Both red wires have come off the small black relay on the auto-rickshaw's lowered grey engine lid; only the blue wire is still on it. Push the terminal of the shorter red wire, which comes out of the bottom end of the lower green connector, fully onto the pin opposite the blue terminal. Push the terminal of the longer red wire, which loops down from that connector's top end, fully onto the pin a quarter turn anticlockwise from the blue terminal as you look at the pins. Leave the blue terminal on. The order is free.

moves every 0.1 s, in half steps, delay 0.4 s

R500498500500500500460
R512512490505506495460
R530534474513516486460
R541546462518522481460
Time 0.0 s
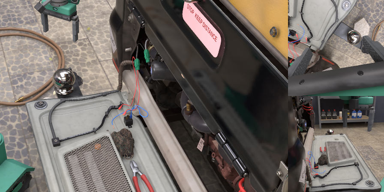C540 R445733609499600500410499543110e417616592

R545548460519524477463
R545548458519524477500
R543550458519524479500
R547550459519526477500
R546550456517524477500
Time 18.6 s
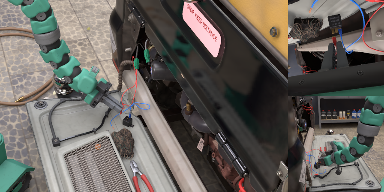C540 R502793581582538458545502589005e430709610

hold
hold
hold
R510500492497500495500
R517502485494500491500
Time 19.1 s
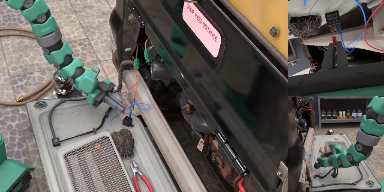C540 R504793581581531450553500585005e427716618

R515504487494498491500
R508506489e503524495
Re507510497
R500500498500500498500
hold
hold
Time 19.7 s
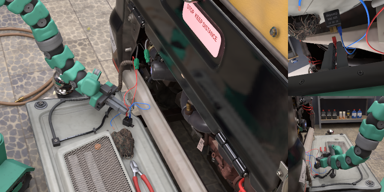C540 R507793578582525449552500585005e427722618

hold
R500498498
hold
R500500498e515496495
R500502498e520498494
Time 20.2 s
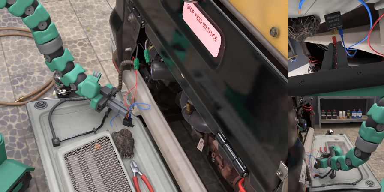C540 R507794578583524450552500585005e427724617

R500504498
R500506500
hold
hold
R500498498
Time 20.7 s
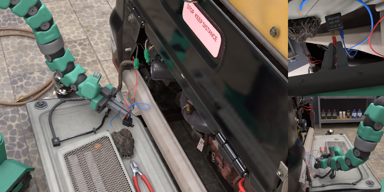C540 R508795578583524450552500585005e430723616

R500494498
R498492498
R498494498
R500498498
R500502498
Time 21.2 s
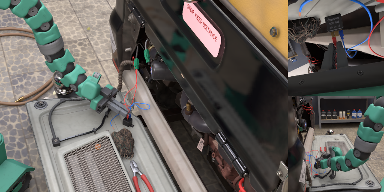C540 R508795578583524450552500586005e430724617

R500504500
R500506500
hold
hold
R498498500
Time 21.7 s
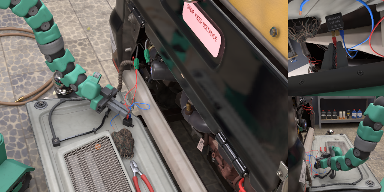C540 R508795577583524450552500585005e430723616

R498492500
hold
R500494500
R500498500
hold
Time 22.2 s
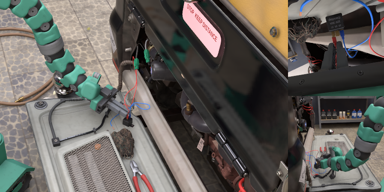C540 R507795578583524450552500586005e430724616

R500500500
hold
hold
hold
hold
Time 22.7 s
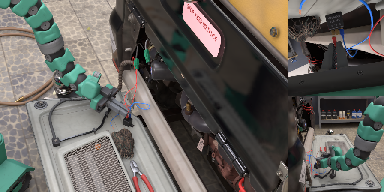C540 R507794578583524450552500585005e430723616

hold
R500498500
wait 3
R500498500
hold
hold
R500498500
R500500500
R500502500
